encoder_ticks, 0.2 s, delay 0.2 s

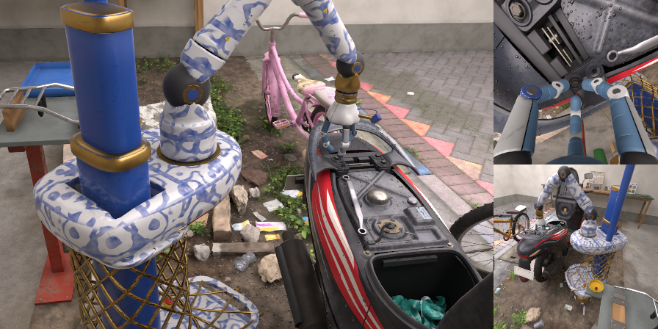R joints 29 34 -2 110 2 37 162, 436 -220 69, 0 1 -100, -97 25 1, 24, tips 0 -20 147, 17 9 147, -17 10 147. Torso joints 480. Base. Camera -696 -799 705, 68 55 -49, 64 -77 3
2375,2431,2026,3302,2071,2465,3894,24,0,-20,147,17,9,147,-17,10,147,480,0,0,2048

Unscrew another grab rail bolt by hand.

2360,2442,2009,3302,2089,2453,3880,24,0,-20,147,18,10,147,-17,10,147,479,0,0,2048
